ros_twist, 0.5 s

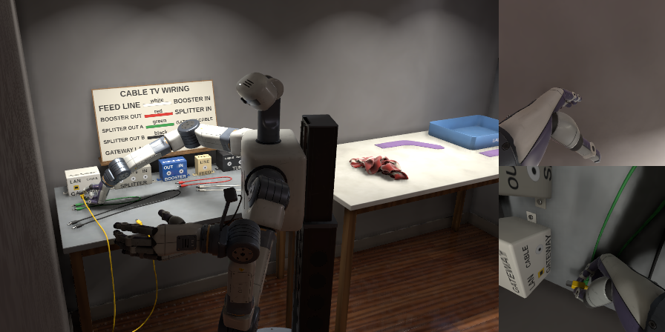R 777 -410 44, 98 -11 -15, -16 -11 -98, 0, tips 16 38 124, 19 59 125, 7 45 62, -10 43 56, -22 42 51. L 370 502 386, 75 -66 1, -66 -75 -9, 96, tips 15 12 123, 21 -106 124, 4 -106 125, -13 -107 122, -28 -104 102. Base. Camera 197 1399 849, -6 -93 -36, -100 6 0

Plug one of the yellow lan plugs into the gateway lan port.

right_twist: {linear: {x: 0.031, y: -0.031, z: -0.010}, angular: {x: 0.14, y: -0.18, z: -0.04}}
right_gripper: {position: 0.000}
right_thumb: {thumb_x: -0.005, thumb_y: -0.017, thumb_z: 0.008}
right_index: {index_x: -0.004, index_y: 0.020, index_z: 0.011}
right_middle: {middle_x: 0.000, middle_y: 0.000, middle_z: 0.000}
right_ring: {ring_x: 0.000, ring_y: 0.000, ring_z: -0.002}
right_little: {little_x: 0.000, little_y: 0.000, little_z: 0.000}
left_twist: {linear: {x: 0.000, y: 0.000, z: 0.000}, angular: {x: 0.00, y: 0.00, z: 0.00}}
left_gripper: {position: 0.096}
left_thumb: {thumb_x: 0.000, thumb_y: 0.000, thumb_z: 0.000}
left_index: {index_x: 0.000, index_y: 0.000, index_z: 0.000}
left_middle: {middle_x: 0.000, middle_y: 0.000, middle_z: 0.000}
left_ring: {ring_x: 0.000, ring_y: 0.000, ring_z: 0.000}
left_little: {little_x: 0.000, little_y: 0.000, little_z: 0.000}
cmd_vel: {linear: {x: 0.000, y: 0.000}, angular: {z: 0.000}}
